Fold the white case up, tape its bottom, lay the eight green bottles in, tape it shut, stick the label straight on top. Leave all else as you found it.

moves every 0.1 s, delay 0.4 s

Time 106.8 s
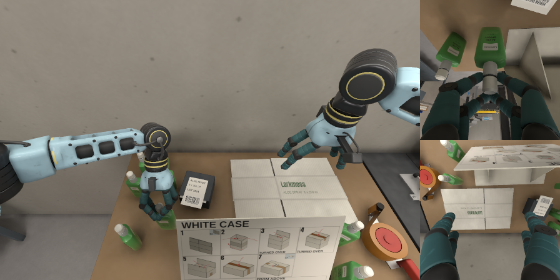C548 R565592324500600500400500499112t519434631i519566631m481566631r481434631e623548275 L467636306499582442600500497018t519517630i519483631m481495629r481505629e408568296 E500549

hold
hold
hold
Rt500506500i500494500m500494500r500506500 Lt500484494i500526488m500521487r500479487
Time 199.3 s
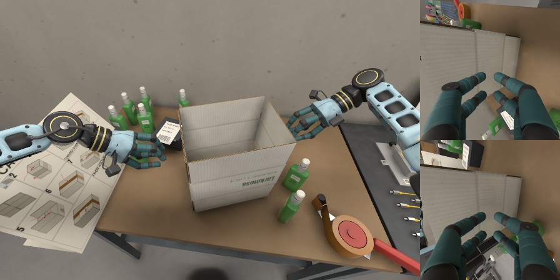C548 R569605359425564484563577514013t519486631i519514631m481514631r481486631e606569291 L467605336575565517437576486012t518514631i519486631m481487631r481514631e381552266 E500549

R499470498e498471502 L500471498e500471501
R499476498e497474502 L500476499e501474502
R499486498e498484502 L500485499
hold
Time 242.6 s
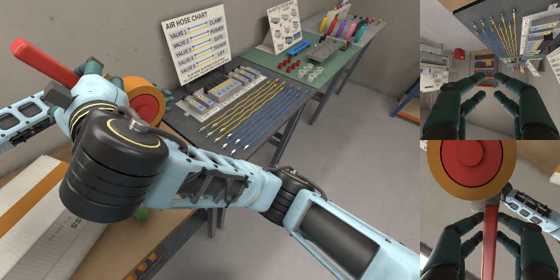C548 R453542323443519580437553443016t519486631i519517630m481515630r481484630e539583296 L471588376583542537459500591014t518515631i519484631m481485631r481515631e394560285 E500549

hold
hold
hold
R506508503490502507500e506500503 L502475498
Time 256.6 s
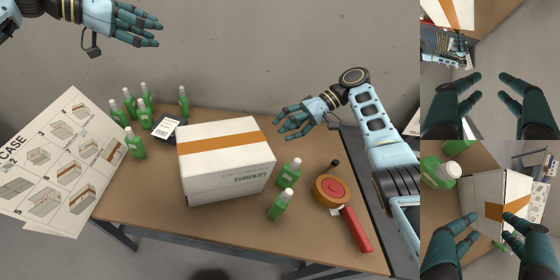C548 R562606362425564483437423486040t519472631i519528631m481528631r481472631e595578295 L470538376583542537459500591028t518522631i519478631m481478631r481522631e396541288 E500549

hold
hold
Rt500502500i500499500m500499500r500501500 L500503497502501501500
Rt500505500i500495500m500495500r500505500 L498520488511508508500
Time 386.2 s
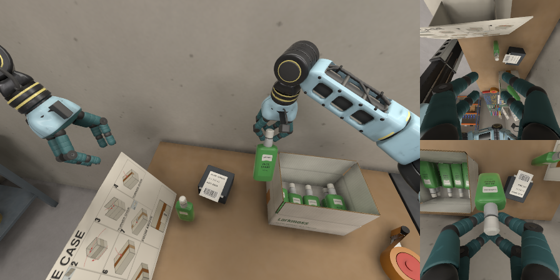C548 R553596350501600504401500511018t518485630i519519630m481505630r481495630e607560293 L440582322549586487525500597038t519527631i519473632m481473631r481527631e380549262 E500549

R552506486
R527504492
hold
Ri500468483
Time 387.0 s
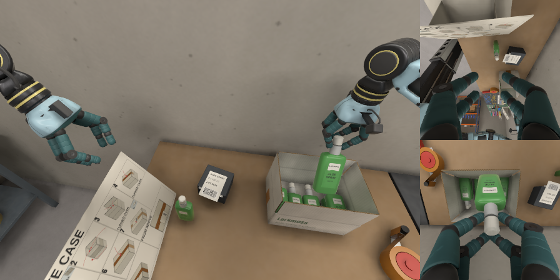C548 R590595342499600495401500515018t518485630i519519630m481505630r481495630e621555277 L440581322548587487525500597038t519527631i519473632m481473631r481527631e379549263 E500549

R500499498
R499499498
hold
hold
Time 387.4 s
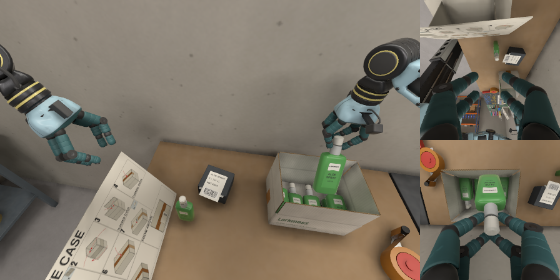C548 R590595342500600495401500515018t518485630i519519630m481505630r481495630e622555276 L440581322548586487525500597038t519527631i519473632m481473631r481527631e380549262 E500549

hold
hold
R500521499
R500544500
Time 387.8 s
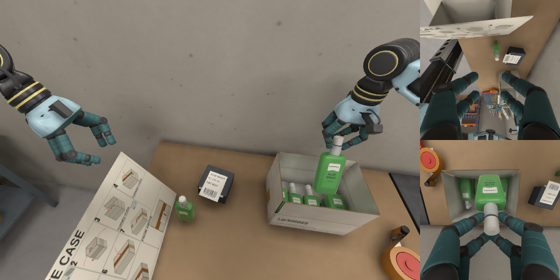C548 R590595342500600495401500515018t518485630i519519630m481505630r481495630e622555276 L440581322548586487525500597038t519527631i519473632m481473631r481527631e380549262 E500549

R500563498
R500567496
R499567492
R499565490
R499559488
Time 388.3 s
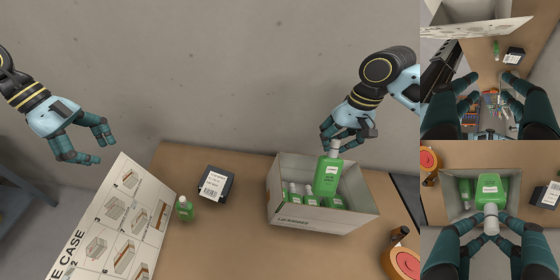C548 R590604342500600495401500515018t518485630i519519630m481505630r481495630e622558276 L440581322548587487525500597038t519527631i519473632m481473631r481527631e380549263 E500549

R498551487
R498540489e499508497
R499530493
R501521503503500500500
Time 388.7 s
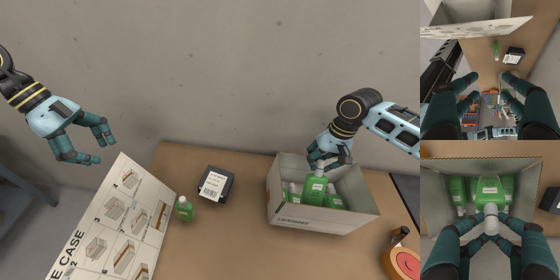C548 R589627340500600494401500515018t518485630i519519630m481505630r481495630e621565274 L440581322548587487525500597038t519527631i519473632m481473631r481527631e379549262 E500549

R502516513506500499500
R503513518510500499500
R502512518512500498500
R503513516514500498500
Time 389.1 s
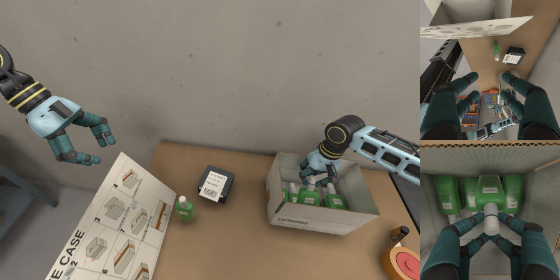C548 R589641337500600495401500515018t518485630i519519630m481505630r481495630e621568273 L440582322548587487525500597038t519527631i519473632m481473631r481527631e379549262 E500549

R502515514515500498500
R502518511515500498500t500519492i500468482
R502519510514500498500
R502521508512500498500
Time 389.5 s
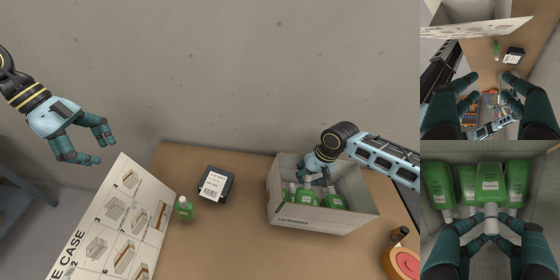C548 R590646344501600505401500515018t519485630i519519630m481505630r481495630e620569274 L440582322548587487525500597038t519527631i519473632m481473631r481527631e380549262 E500549

R501522507510500498500
R501524506
R501525504t500519491i500470484
R501526503
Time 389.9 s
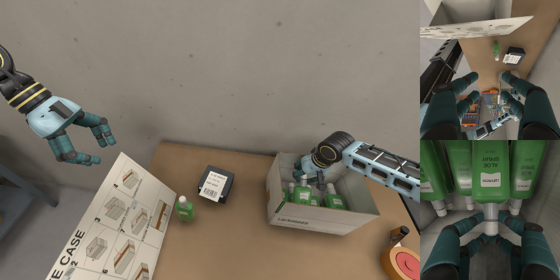C548 R591653349503598522401500515016t519485630i519518630m481505630r481495630e620572272 L440582322548587487525500597038t519527631i519473632m481473631r481527631e379549262 E500549

R501525501501500500500
R500518499
hold
Ri500472486
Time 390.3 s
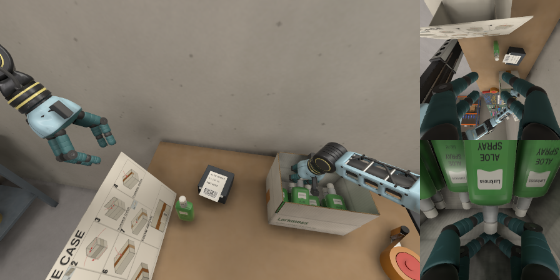C548 R591661351505596528401500515015t519485630i519516629m481505630r481495630e618576273 L440582322548587487525500597038t519527631i519473632m481473631r481527631e380549262 E500549

R500499499
hold
hold
hold
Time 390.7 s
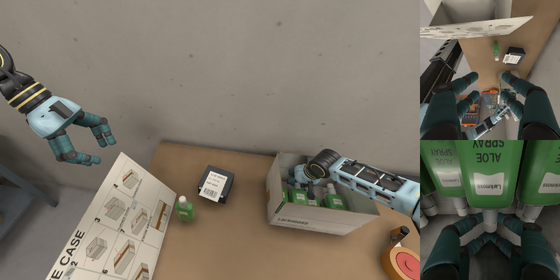C548 R591667351504596529401500515014t519486630i519515629m481505630r481495630e616578274 L440582322548587487525500597038t519527631i519473632m481473631r481527631e379549262 E500549

R500499500i500470484
hold
R500499500
R500499500
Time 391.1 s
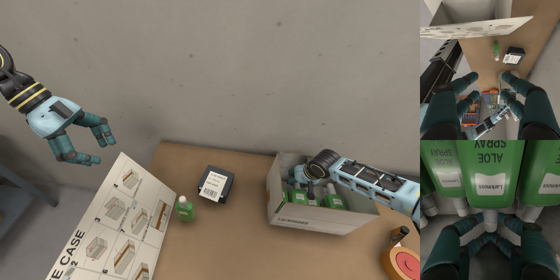C548 R591667352504596529401500515016t519485630i519517630m481505630r481495630e616578274 L440582322548587487525500597038t519527631i519473632m481473631r481527631e380549262 E500549

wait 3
Rt500511496i500483493m500485492r500515492
Rt500501500i500501500m500501500r500501500
Rt500498500i500502500m500502500r500498500
Rt500496500i500503500m500504500r500496500
Rt500489500i500509500m500515500r500484500
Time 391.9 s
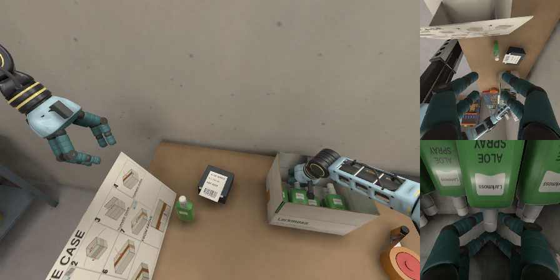C548 R591667352504596529401500515018t519484630i519518630m481505630r481495630e616578274 L440582322548587487525500597038t519527631i519473632m481473631r481527631e380549262 E500549

Rt500487500i500512500m500521500r500479500
Rt500492500i500507500
Rm500511500r500489500
hold
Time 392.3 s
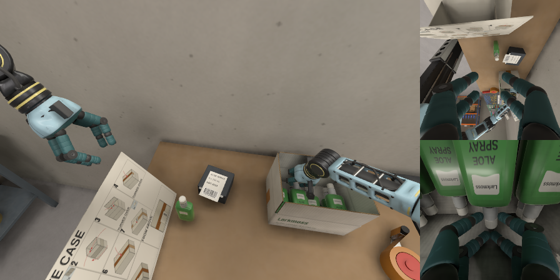C548 R591667352504596529401500515025t519480631i519521631m481509630r481491630e616578274 L440582322548587487525500597038t519527631i519473632m481473631r481527631e380549262 E500549

hold
R500495497
R499486495m500501500
R499471492
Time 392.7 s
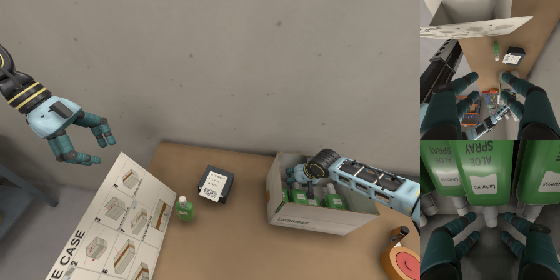C548 R591667352504596529401500515044t519470631i519530631m481528631r481472631e616578274 L440582322548587487525500597038t519527631i519473632m481473631r481527631e380549262 E500549

R498456489
R499442489
R499432492
R499432495
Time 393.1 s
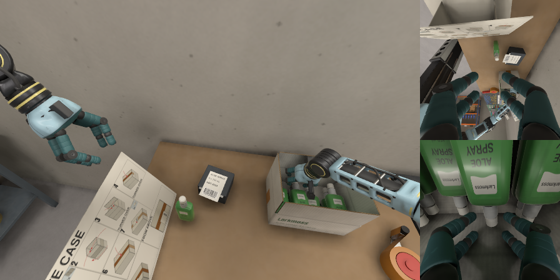C548 R591665351504596529401500515044t519470631i519530631m481529631r481471631e618576273 L440582322548586487525500597038t519527631i519473632m481473631r481527631e380549262 E500549

R499441498e509476495
R500449499e506481497
R500452500
R486455496501500500500
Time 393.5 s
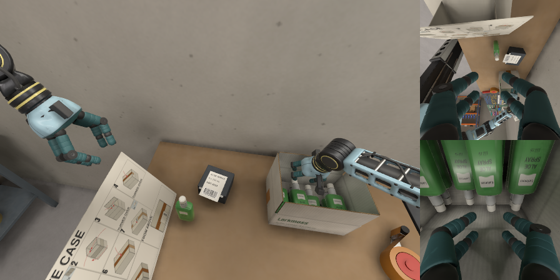C548 R590648348505595529401500515044t519470631i519530631m481530631r481471631e623570269 L440582322548586487525500597038t519527631i519473632m481473631r481527631e379549262 E500549

R462461491505501499500
R437473484507501499500
R423484482507501498500
R419494481506501499500
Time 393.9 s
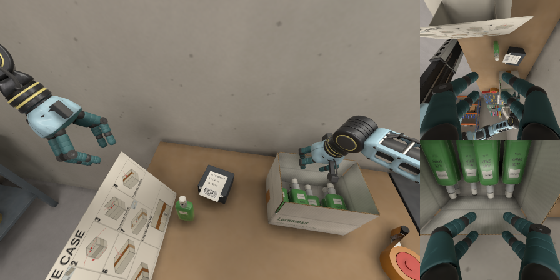C548 R590629348505596529401500515044t519470631i519530631m481530631r481471631e626562266 L440582322548586487525500597038t519527631i519473632m481473631r481527631e380549263 E500549

R418500481506501499500
R418504481505501500500e461523545
R419506480505501500500
R419507480505501500500
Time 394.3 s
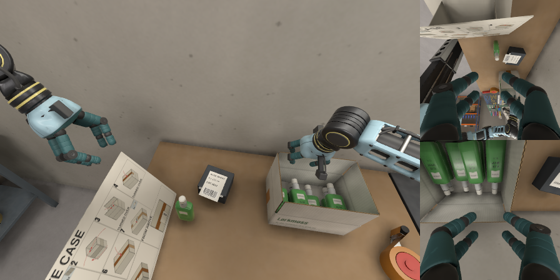C548 R570618344507593536401501516044t519470631i519530631m481530631r481471631e621565274 L440582323548587487525500597038t519527631i519473632m481473631r481527631e379549263 E500549

R419509480505501499500
R420511480505501499500
R420513480505500500500
R420516480505500500500
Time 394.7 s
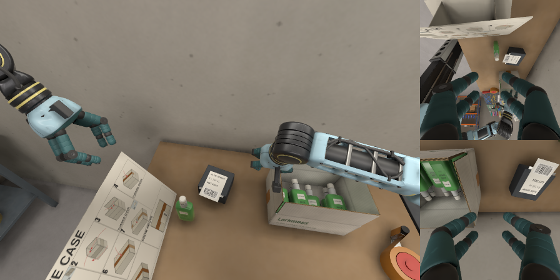C548 R545619338508591541402501518044t519470631i519530631m481530631r481471631e611571285 L440582322548587487525500597038t519527631i519473632m481473631r481527631e380549262 E500549

R421519480506500500500
R424524481507501500500e422513503
R427531481508501500500
R443529485507500500500
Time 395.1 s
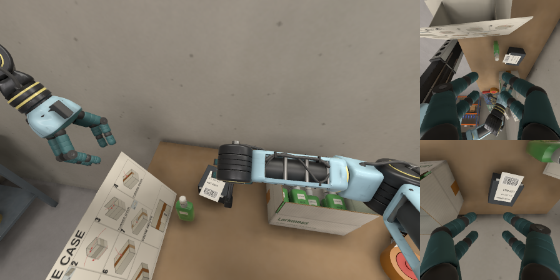C548 R514623331510588547402501519044t519470631i519530631m481530631r481471631e581582299 L441582322548587487525500597038t519527631i519473632m481473631r481527631e380549262 E500549

R466519490505499500500
hold
hold
hold
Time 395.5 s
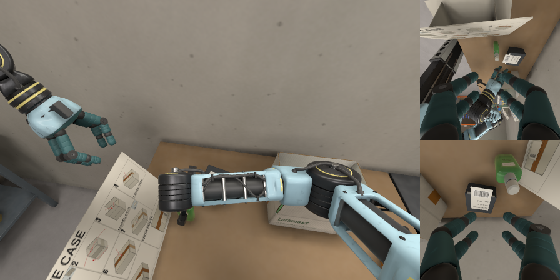C548 R491631326512584553402501521044t519470631i519530631m481530631r481471631e561585300 L441582322548587487525500597038t519527631i519473632m481473631r481527631e380549262 E500549

hold
R501500499
hold
R501501498
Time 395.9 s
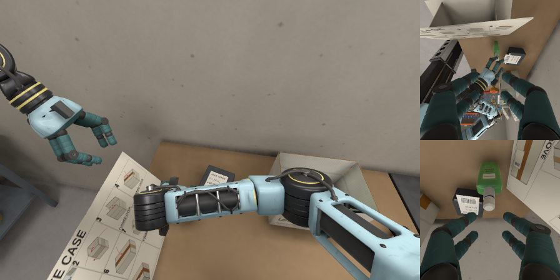C548 R482636324512582556402501521044t519470631i519530631m481530631r481471631e552587298 L441582322548586487525500597038t519527631i519473632m481473631r481527631e380549263 E500549

hold
hold
hold
hold
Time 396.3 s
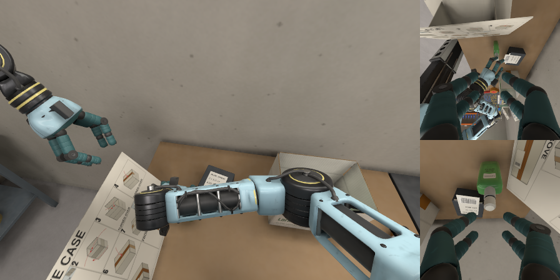C548 R482636324512582556402500520044t519470631i519530631m481530631r481471631e552587298 L441582322549586487525500597038t519527631i519473632m481473631r481527631e380549263 E500549

hold
R501518501
R502533503500501500500
R503536503
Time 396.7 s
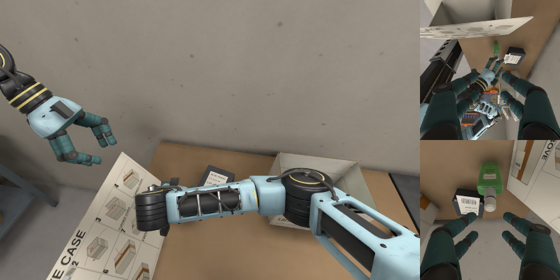C548 R482636324512582556402500520044t519470631i519530631m481530631r481471631e552587298 L441582322548586487525500597038t519527631i519473632m481473631r481527631e380549263 E500549

R502524501
R502512500
hold
hold
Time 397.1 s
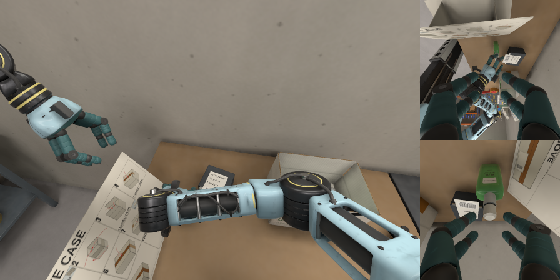C548 R482644325513582556402501521044t519470631i519530631m481530631r481471631e551590296 L441582322549586487525500597038t519527631i519473632m481473631r481527631e380549263 E500549

hold
hold
hold
hold
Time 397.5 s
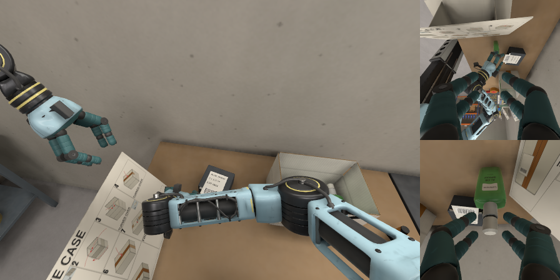C548 R483648325513582556402501521044t519470631i519530631m481530631r481471631e551591295 L441582322549586487525500597038t519527631i519473632m481473631r481527631e380549263 E500549

R501499499
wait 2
Rt500505500i500496500m500496500r500504500
R501499499
Rt500505500i500496500m500496500r500504500
Rt500505500i500496500m500496500r500504500
Rt500505500i500496500m500496500r500504500
Rt500505500i500496500m500496500r500504500
Rt500505500i500496500m500496500r500504500
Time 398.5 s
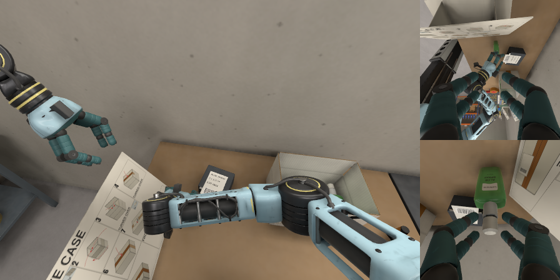C548 R483647325513582556402501521036t519475631i519526631m481526631r481474631e552591295 L441582322549586487525500597038t519527631i519473632m481473631r481527631e380549263 E500549

Rt500504500i500496500m500496500r500504500
Rt500505500i500496500m500496500r500504500
Rt500499500i500499500m500496500r500504500
Ri500501500m500496500r500504500
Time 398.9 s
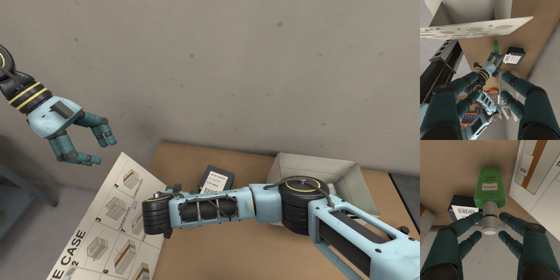C548 R483647325513582556402501521025t519481631i519522631m481522631r481478631e552591295 L441582322549586487525500597038t519527631i519473632m481473631r481527631e380549263 E500549

Rm500496501r500504501
Rm500496501r500504501
Rm500496500r500504500
Rm500494500r500505500
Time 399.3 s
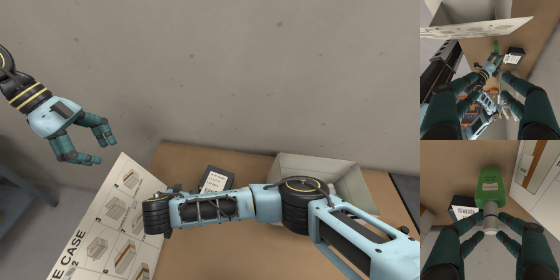C548 R483647325513582556402501521024t519481631i519521631m481517631r481483631e551591295 L441582322549586487525500597038t519527631i519473632m481473631r481527631e380549263 E500549

Rm500494500r500505500
Rm500495500r500505500
Rm500494500r500505500
Rr500505500
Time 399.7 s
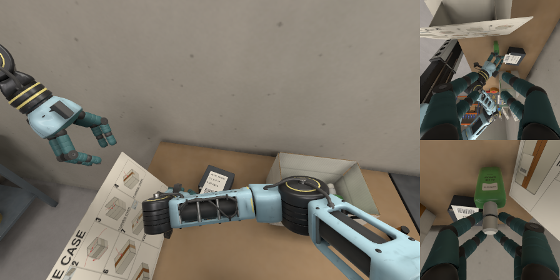C548 R483647325513582556402501521025t519481631i519522631m481513631r481487631e552591295 L441582322549586487525500597038t519527631i519473632m481473631r481527631e380549263 E500549

Rt500504499i500495499m500495498r500504498
Rt500508498i500489497m500491495r500509495
Rt500509497i500488496m500489494r500511494
Ri500488497
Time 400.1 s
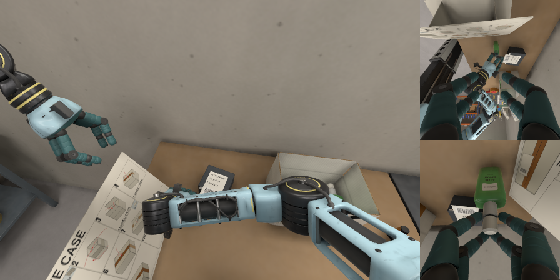C548 R483647325513582556402501521025t519481631i519522631m481507631r481492631e552591295 L441582322549586487525500597038t519527631i519473632m481473631r481527631e380549263 E500549

hold
hold
Ri500489496
hold
hold
